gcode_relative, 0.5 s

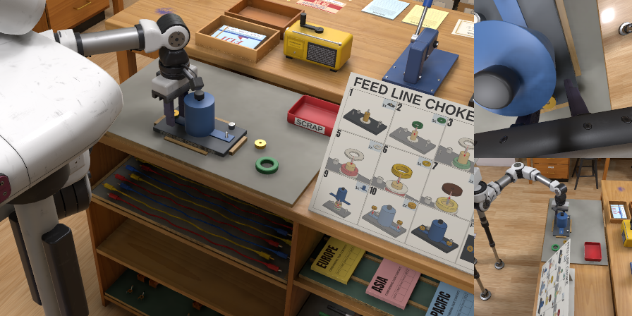R 717 153 52, 0 0 -100, -100 0 0, 36. Base. Camera -223 -704 929, 64 46 -62, 59 -80 2

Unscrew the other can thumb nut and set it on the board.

G91 G1 X-3.4 Y36.1 Z0.6 A0.0 B0.0 C0.0 S36.1
M100 (base) 0.3 0.0 0.0
